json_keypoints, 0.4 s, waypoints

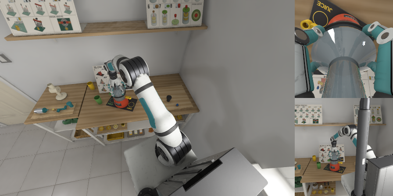R 701 111 963, 0 1 -100, 92 38 1, 117, tips 0 -68 147, 64 -22 147, 40 54 147, -39 53 147, -63 -22 147. Base. Camera 11 153 1647, 55 -28 -78, -45 -89 0
{"arm": {"points": [700.9, 110.4, 1082.8, 638.0, 84.6, 962.4, 764.9, 137.4, 963.3], "thumb": [0.0, -67.5, 147.2], "index": [64.2, -22.1, 147.0], "middle": [39.8, 53.5, 147.2], "ring": [-39.0, 53.2, 147.3], "little": [-62.9, -21.7, 147.2]}, "base": [0.0, 0.0, 0.000]}

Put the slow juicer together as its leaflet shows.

{"arm": {"points": [699.8, 111.3, 1081.2, 639.8, 115.2, 960.5, 762.3, 108.1, 961.8], "thumb": [0.0, -41.8, 145.1], "index": [25.0, -6.2, 140.1], "middle": [18.5, 18.6, 140.2], "ring": [-15.1, 21.4, 141.2], "little": [-23.7, -9.8, 140.2]}}
